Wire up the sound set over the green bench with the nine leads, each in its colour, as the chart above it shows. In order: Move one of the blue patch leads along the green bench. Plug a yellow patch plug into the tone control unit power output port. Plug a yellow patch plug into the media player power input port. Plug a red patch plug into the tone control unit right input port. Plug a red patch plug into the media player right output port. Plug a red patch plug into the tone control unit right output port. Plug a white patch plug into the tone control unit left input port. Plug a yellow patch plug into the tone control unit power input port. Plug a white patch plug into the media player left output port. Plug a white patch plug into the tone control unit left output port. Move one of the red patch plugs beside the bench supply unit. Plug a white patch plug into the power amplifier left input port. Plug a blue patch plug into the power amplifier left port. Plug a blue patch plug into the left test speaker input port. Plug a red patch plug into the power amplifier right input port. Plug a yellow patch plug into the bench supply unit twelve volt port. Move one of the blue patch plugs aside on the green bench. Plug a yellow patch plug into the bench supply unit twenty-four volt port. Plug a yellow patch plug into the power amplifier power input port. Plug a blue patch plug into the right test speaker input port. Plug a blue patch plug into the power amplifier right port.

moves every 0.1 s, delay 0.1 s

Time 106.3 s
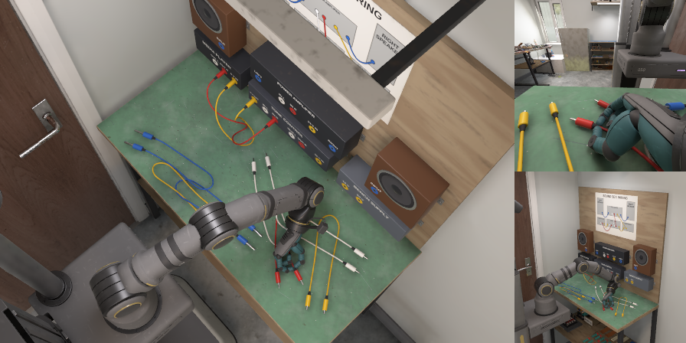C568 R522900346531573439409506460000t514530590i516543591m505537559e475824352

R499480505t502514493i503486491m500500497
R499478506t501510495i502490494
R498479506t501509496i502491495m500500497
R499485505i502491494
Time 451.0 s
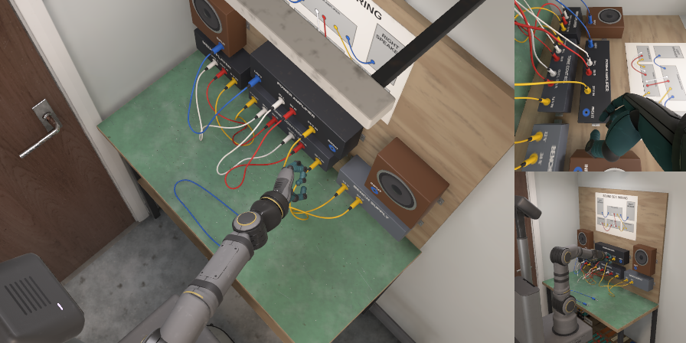C568 R528828378572566522501467594010t515524591i515555591m505536562e458781277

hold
hold
R501500500
hold
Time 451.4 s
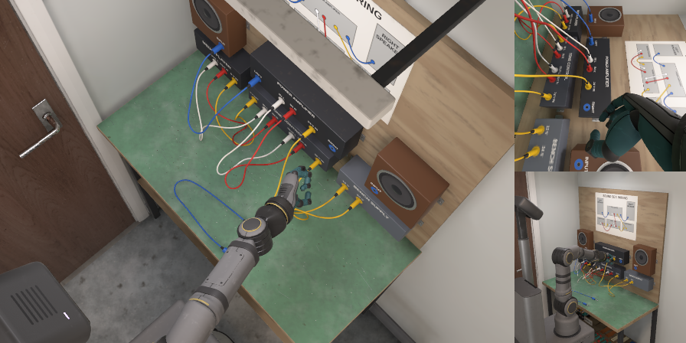C568 R529828376572566522501467594010t515524591i515555591m505536562e460781275

hold
hold
R495505498499502500500
R488512496498504500500
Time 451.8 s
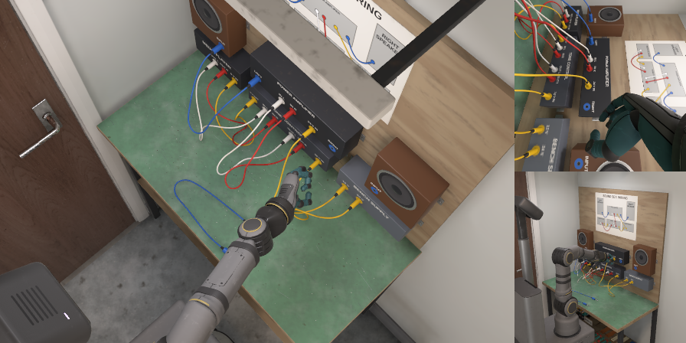C568 R529828376572566522501467594010t515524591i515555591m505536562e460781275

R480521493496506501500
R474527491495508501500
R467533488494509502500
R461538486493511502500
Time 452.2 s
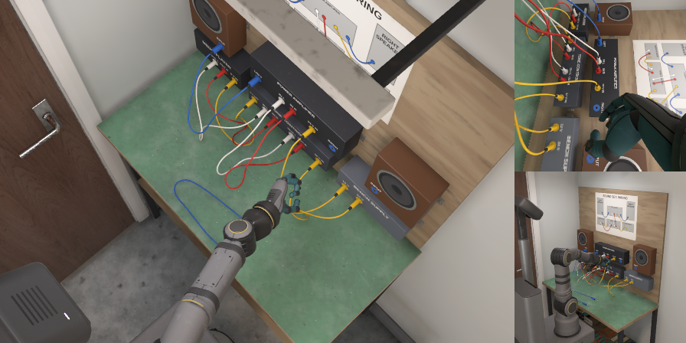C568 R522835373573567514508471595010t515524591i515555591m505536562e459781274

R458542485492512502500
R457544485492513502500
R457544486492513503500
R457544486492514504500
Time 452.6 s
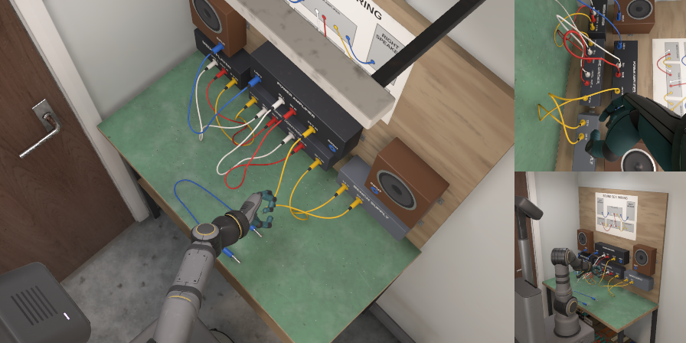C568 R507850367572569497523480595010t515524591i515555591m505536562e458781275

R457544488492515504500
R457545490492517504500
R459544494492519503500
R462543496493521503500
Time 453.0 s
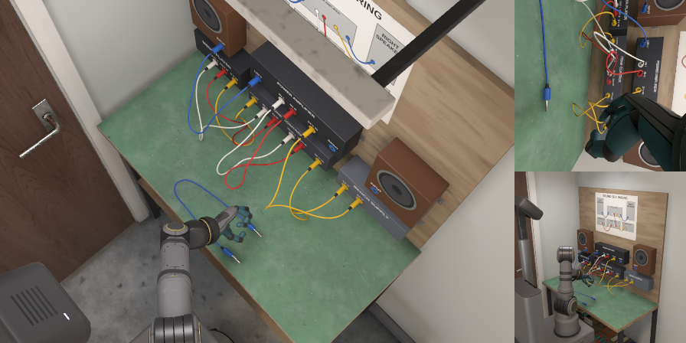C568 R491866362567571477541490591010t515524591i515555591m505536562e463783286

R467538497493520503500
R473534497494518504500
R481532498496512503500
R488532498
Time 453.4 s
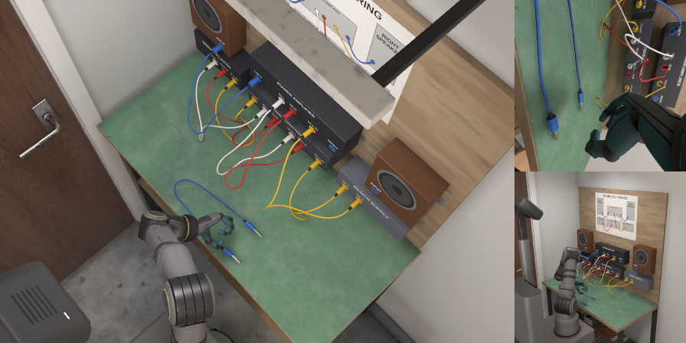C568 R479879361556571457561499579010t515524591i515555591m505536562e467791306

R495527499
R499520499
R500512500
R501507499
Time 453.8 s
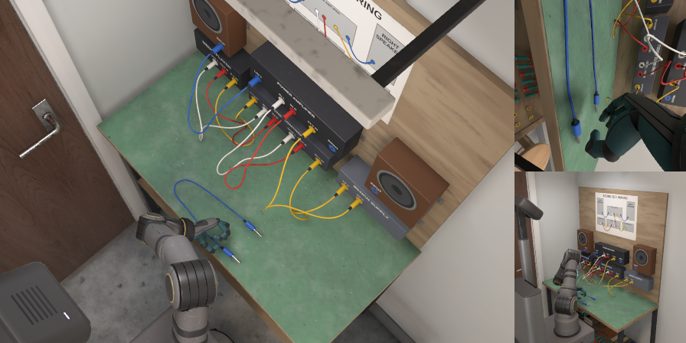C568 R477889360555571455564500577010t515524591i515555591m505536562e467797315

hold
hold
R501500500
R501500500
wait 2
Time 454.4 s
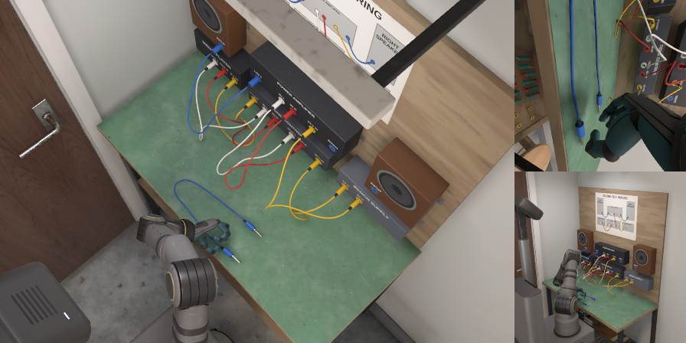C568 R477890360554571455564500577010t515524591i515555591m505536562e467798316

R501506500
R501513500
R501516501
R501515500
R501512500
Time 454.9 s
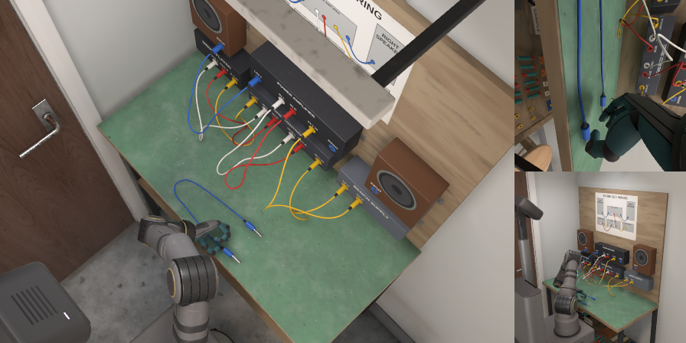C568 R477893361554571455564500577010t515524591i515555591m505536562e467800318

R501510499
R501509499
R501508498
hold
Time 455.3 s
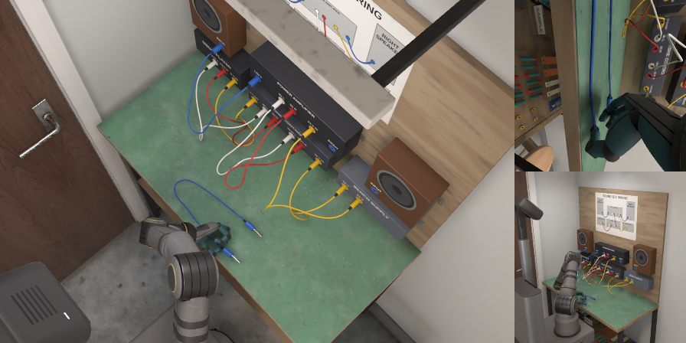C568 R477897361555571455564500577010t515524591i515555591m505536562e467802320

hold
hold
Rt500504500i500495500
hold
Rt500504500
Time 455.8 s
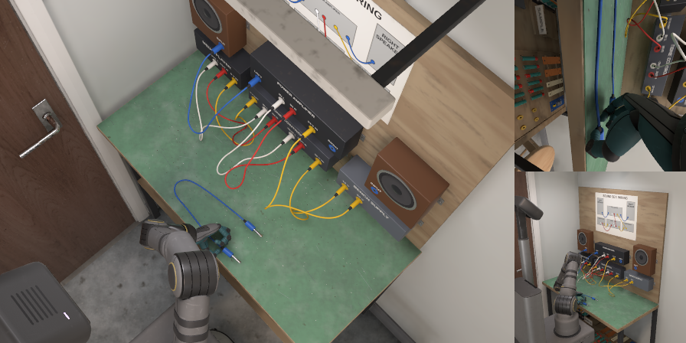C568 R477899360554571455564500577009t514524591i515554591m505536562e467803321

Ri500495500
Rt500502500i500495500
hold
Rt500503500i500495500
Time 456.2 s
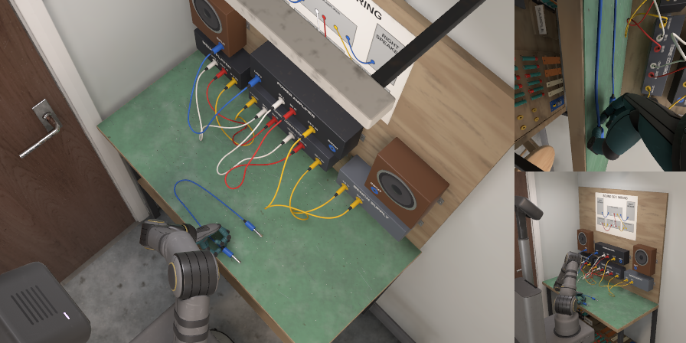C568 R477899360554571455564500577002t514528591i515548592m505536562e467803321

Rt500504500i501495500
hold
Rt501506496i501493496m500500499
Rt502514492i503487491m500500497
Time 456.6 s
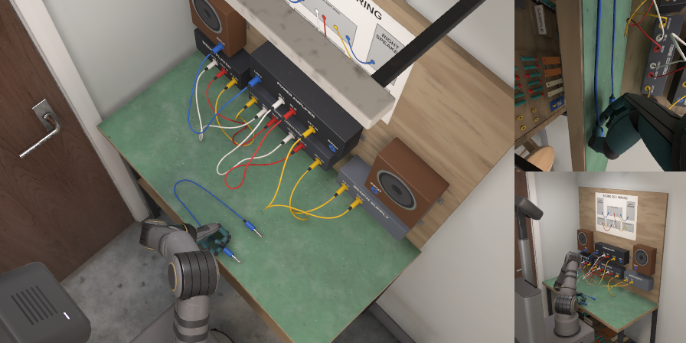C568 R477899360555571455564500577000t514530591i516545593m505536562e467803321

Rt503519487i504482486
R500498500t502515491i503486490m500500497
R499494501t501509496i502491495m500500497
R498488502t501507497i501493496
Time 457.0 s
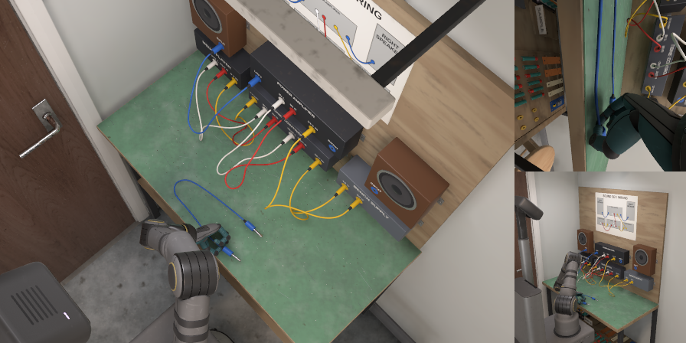C568 R477899360554571455564500577000t515532589i516543591m505536559e467803321

R497482502m500500497
R497479503t501508496i501492495
R496477504
R497482503500501500500m500500498
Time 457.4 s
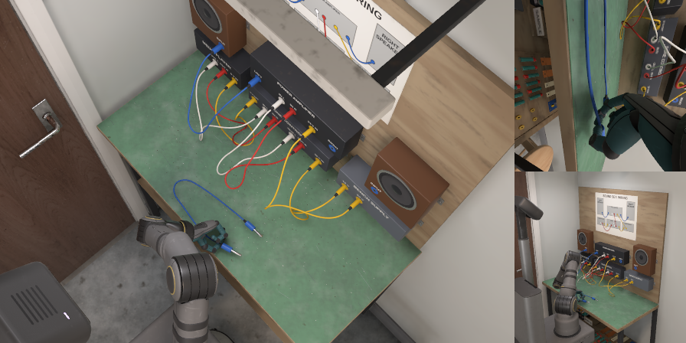C568 R475894361554571455564500577000t515532590i519543592m505536556e467800318

R498489502
R500496500
Rm500501499
hold
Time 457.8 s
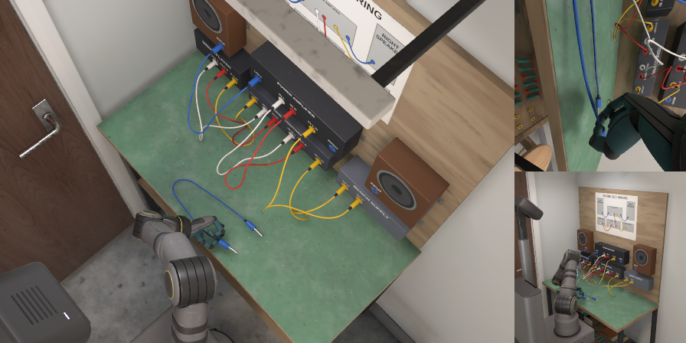C568 R474889362554571455564500577000t514532590i517544592m505536554e466798317

hold
R509499497
R519498495
R531498491
R538497489
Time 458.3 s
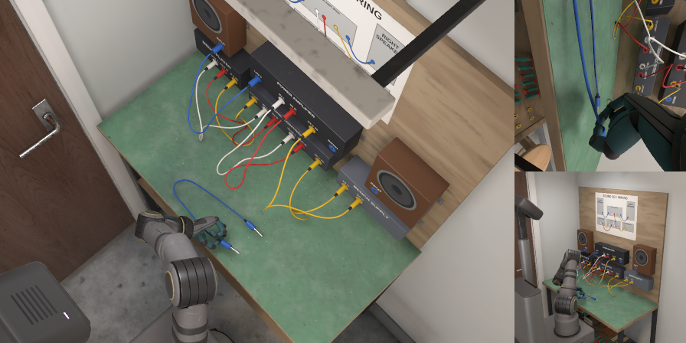C568 R477889362554571455564500577000t514532590i517544592m505537553e467798316

R546497486
R551497483
R556497479500499500500
R556497477500498500500
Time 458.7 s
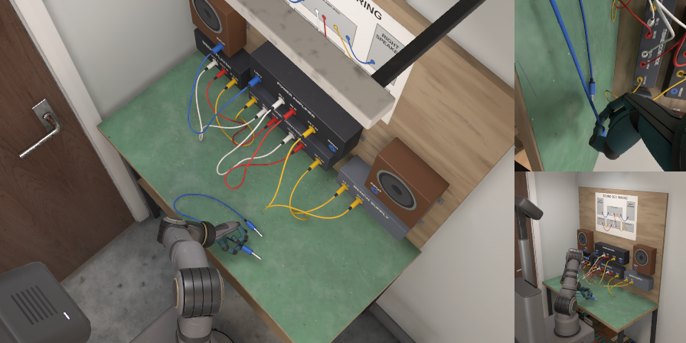C568 R492888357554571455564500577000t514532590i517544592m505537553e471793309

R556497476
R554497475500497500500
R551498476t502509495i501491494m500501499
R546498477500498500500t502508496i501492495
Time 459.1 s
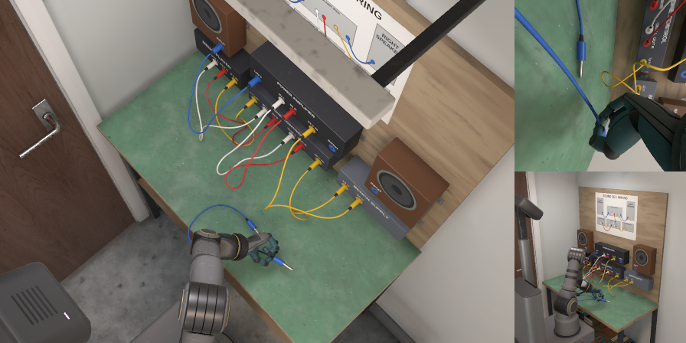C568 R509887350555571455563500578000t514532590i517544592m505537553e474789301

R538499481500498500500
R531498485
R522499490
R515499494
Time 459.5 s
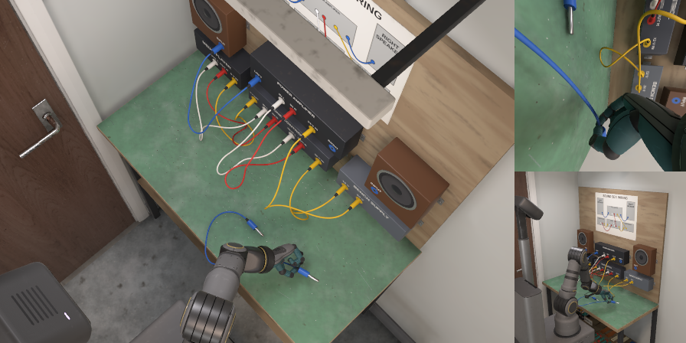C568 R526887342556571457560500580000t514531590i516544591m505538552e476787296

R509499496
hold
R502499499501499500500
hold
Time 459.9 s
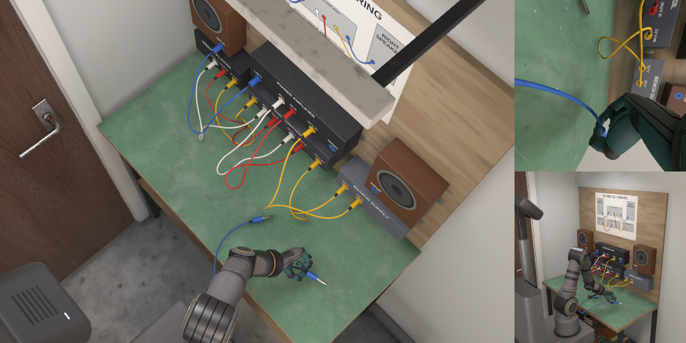C568 R530886341556571457560500580000t514531590i516544591m505538552e477787295

hold
hold
R501493502500497499500
R501485504500494499500
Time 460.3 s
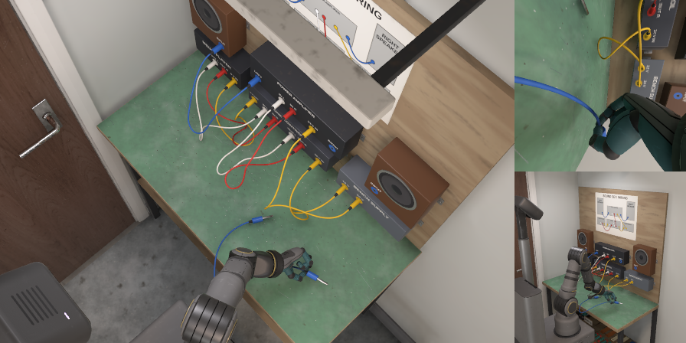C568 R530886341557571458560500580000t514531590i516544591m505538552e477787294

R501475507500489498500
R501468509500486498500
R501461512500483498500
R501456514501481497500
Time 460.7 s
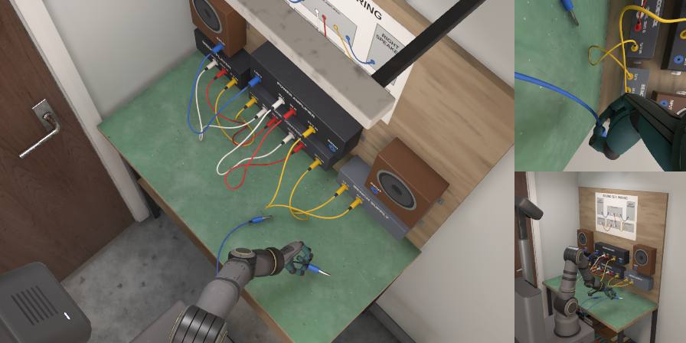C568 R530877344563570466548498588000t514531590i516544591m505538552e472784289

R503454514501479497500t502509496i502491495
R505456514502478497500t502511494i502490493
R509461514501478499500t503513493i503488492
R510467513500478501500t503514492i503486490
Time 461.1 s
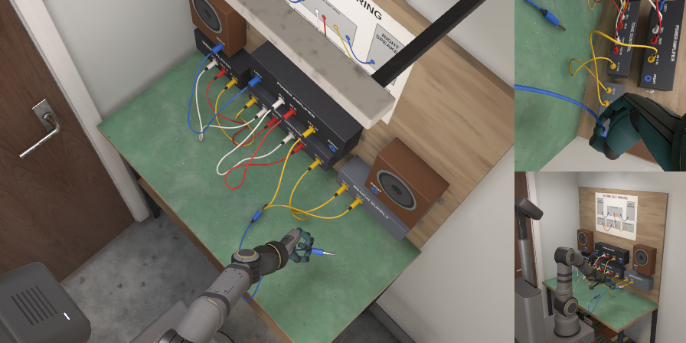C568 R531863349571568482528496596000t514532590i516544592m505538552e463781278

R512473510499479503500t503516491i503485489
R513478509498479505500t503517490i504484488
R514482508497479506500
R515484508496479507500
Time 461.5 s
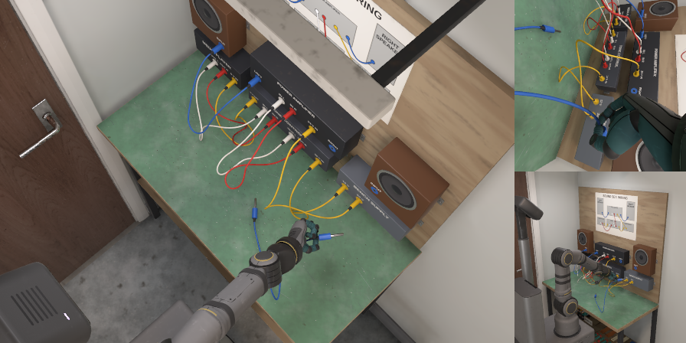C568 R534853354572570501502497600000t514532589i516543591m505538552e460781274

R515485508496479506500t503514491i503487490
R516486508495479506500t503516490i503485488
R517487508495479506500
R518487508494479505500
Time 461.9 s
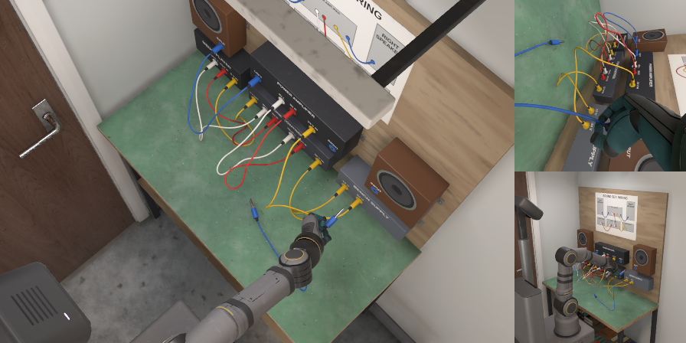C568 R540848357563576516473503596000t514535589i516541591m505538552e464781276

R518488508494479505500t503516489
R517488508494480504500i503484487
R514491506494482503500
R512493505495485502500
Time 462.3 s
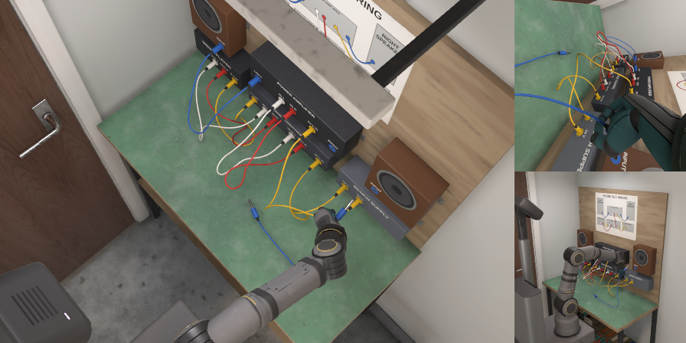C568 R545843361554581524450508586000t514535590i517541591m505538552e473783282

R512495508497489502500e518509517
R515496511498494501500
R515498512t503515490i503486488
R513500510t503517489i503484487
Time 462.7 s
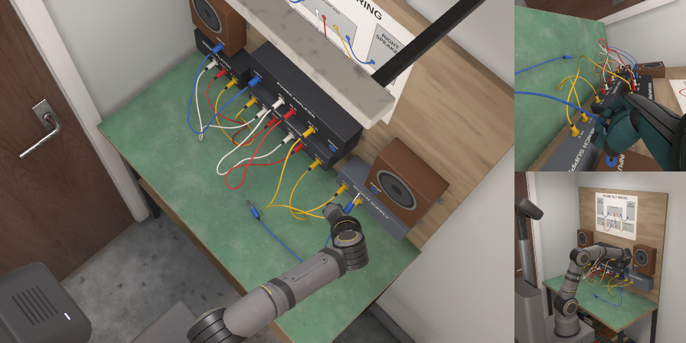C568 R550842364549583527439510579000t514535590i517541591m505538552e480786288

R509500507
R505500505t503513492i503487490
R503499502t502509495i502491493m500500499
R502500501t502507496i502492494
